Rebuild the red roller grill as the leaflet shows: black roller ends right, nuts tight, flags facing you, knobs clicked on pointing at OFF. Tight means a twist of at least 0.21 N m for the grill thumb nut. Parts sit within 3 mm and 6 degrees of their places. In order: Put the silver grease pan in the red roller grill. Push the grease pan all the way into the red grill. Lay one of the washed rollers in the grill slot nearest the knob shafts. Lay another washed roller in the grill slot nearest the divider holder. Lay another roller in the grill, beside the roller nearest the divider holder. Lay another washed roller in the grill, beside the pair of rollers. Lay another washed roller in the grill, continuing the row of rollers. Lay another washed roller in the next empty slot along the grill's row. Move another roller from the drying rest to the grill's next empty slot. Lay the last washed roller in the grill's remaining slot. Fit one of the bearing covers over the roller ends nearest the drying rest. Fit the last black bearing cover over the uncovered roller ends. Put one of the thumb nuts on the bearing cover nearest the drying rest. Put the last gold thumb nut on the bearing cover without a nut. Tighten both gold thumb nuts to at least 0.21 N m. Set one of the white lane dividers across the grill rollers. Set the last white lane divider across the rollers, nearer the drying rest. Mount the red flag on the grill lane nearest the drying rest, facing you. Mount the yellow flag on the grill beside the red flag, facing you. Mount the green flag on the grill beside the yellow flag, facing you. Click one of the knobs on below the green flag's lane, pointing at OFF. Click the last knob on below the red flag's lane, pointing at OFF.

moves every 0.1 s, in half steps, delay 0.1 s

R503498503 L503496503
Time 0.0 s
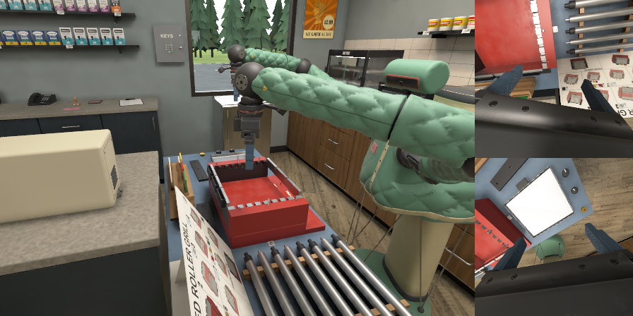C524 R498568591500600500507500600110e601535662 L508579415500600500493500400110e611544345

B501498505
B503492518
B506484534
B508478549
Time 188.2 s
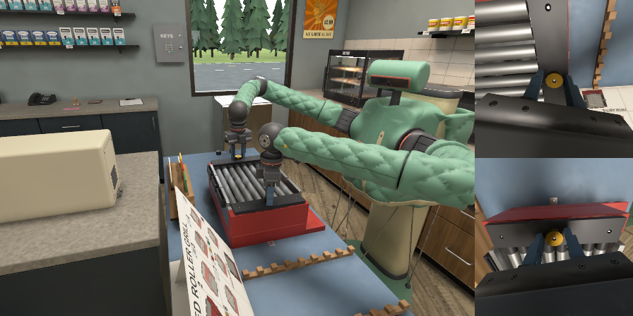C524 R500621513500600500590500543038e532557635 L524621426500600500497500400038e627567352

hold
hold
hold
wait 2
R502498501500524500500 L503498503500524500500
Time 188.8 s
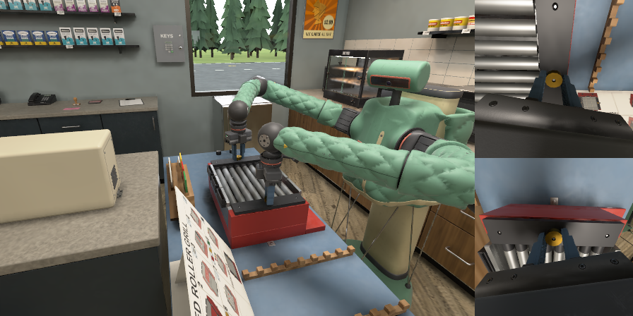C524 R500621513500600500586500551028e532557635 L524621426500600500507500400028e627567352

R502498501500550500500 L503498503500552500500e489508504
R502498501500576500500 L503498503500578500500
R502498501500598500500e501484487 L502498504500600500500e486518504
R502498501500606500500 L502498504500608500500
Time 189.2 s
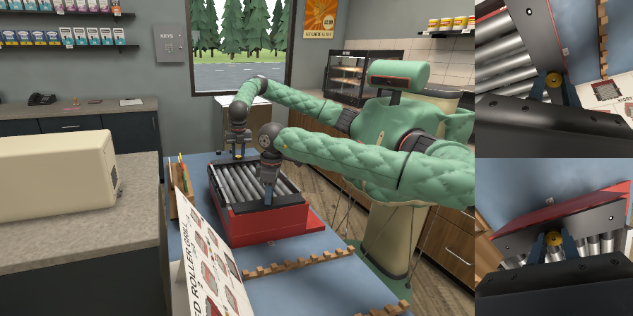C524 R500621513500600500600500510028e533555635 L524621426500600500464500407028e627568352

R502498501500608500500e502480486 L502498504500610500500e485518502
R502498501500608500500 L503498503500610500500
R502498501500608500500e503478484 L502498504500612500500e485516502
R502498501500594500500 L502498504500598500500
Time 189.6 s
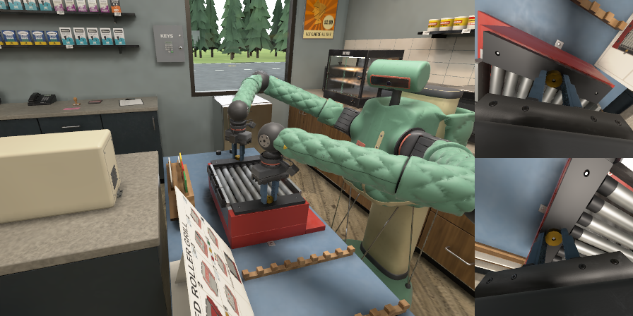C524 R500621513500600500575500434028e534550634 L524621426500600500407500462028e626571351

R502498501500578500500 L502498504500582500500
R502498501500552500500 L502498504500554500500
R502498501500524500500 L503498503500526500500
hold
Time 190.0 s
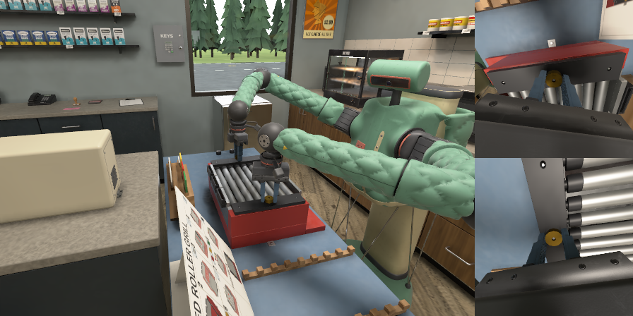C524 R500621513500600500534500406028e536545633 L524621426500600500401500512028e626574351

hold
R502498501500512500500 L502498504500514500500e490498505
R502498501500526500500 L502498504500528500500
R502498501500530500500e498492485 L502498504500532500500
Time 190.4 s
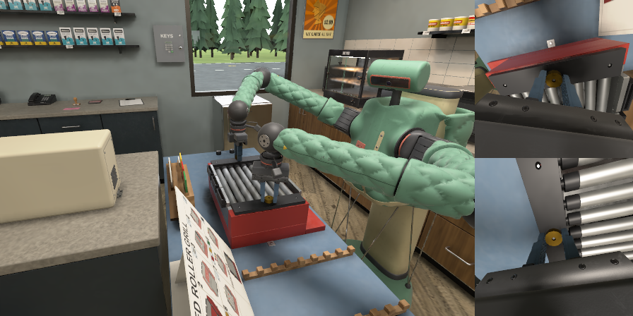C524 R500621513500600500527500404028e536545633 L524621426500600500402500520028e626573351

R502498501500528500500 L503498503500530500500
R502498501500528500500 L503498503500530500500
R502498501500530500500 L503498503500532500500
R502498501500530500500 L502498504500532500500
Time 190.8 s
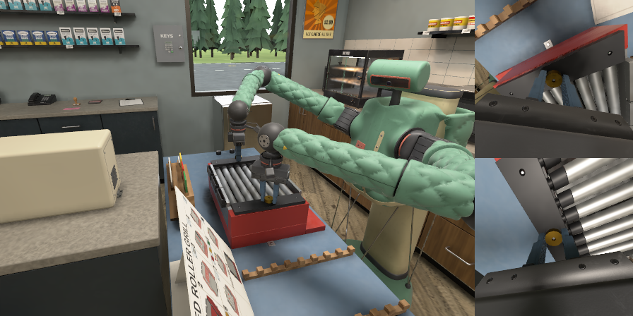C524 R500621513500600500505500400028e537542632 L524621426500600500409500541028e626574351

R502498501500530500500 L502498504500532500500
R502498501500530500500 L502498504500532500500
R502498501500530500500 L502498504500532500500e492502503
R502498501500530500500 L503498503500532500500
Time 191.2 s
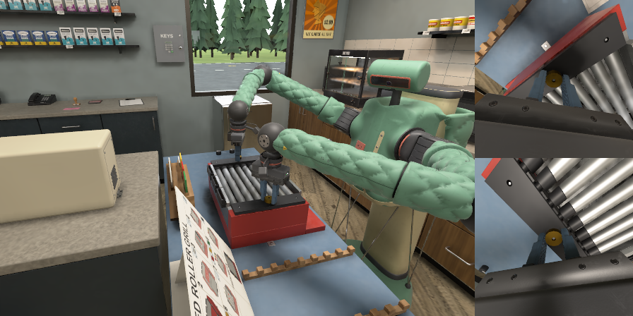C524 R500621513500600500483500402028e538541632 L524621426500600500420500561028e626575351

R502498501500530500500 L503498503500530500500
R502498501500530500500 L503498503500532500500
R502498501500530500500e497492482 L502498504500532500500
R502498501500530500500 L502498504500532500500
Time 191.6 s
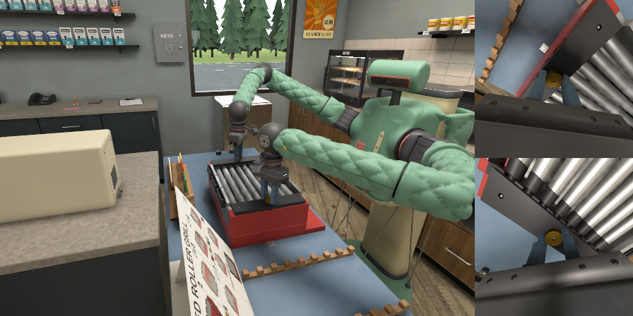C524 R500621513500600500461500408028e538539632 L524621426500600500436500577028e626575351

R502498501500528500500 L502498504500532500500
R502498501500518500500 L503498503500522500500
hold
hold
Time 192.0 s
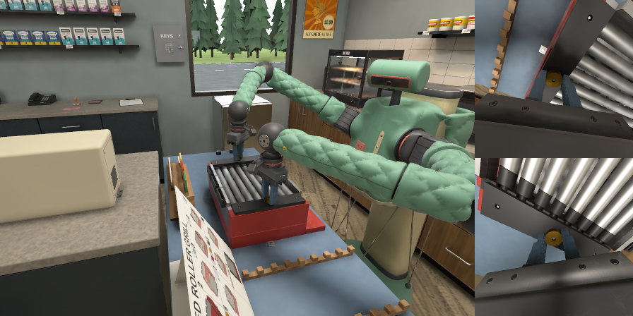C524 R500621513500600500447500415028e539537631 L524621426500600500449500586029e625576351

R502498501500514500500
R502498501500524500500
R502498501500520500500
hold
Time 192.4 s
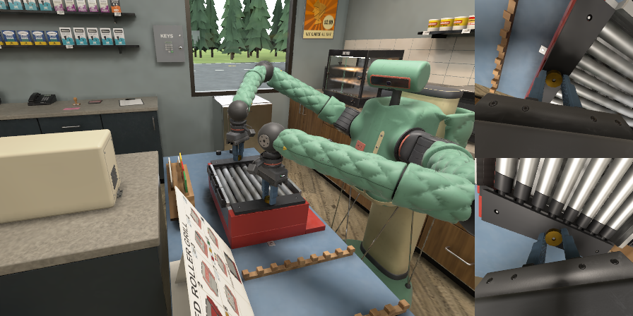C524 R500621513500600500440500420028e539536630 L524621426500600500449500586029e625576351

hold
R502498501500502500514 L500498503500502500513
hold
hold
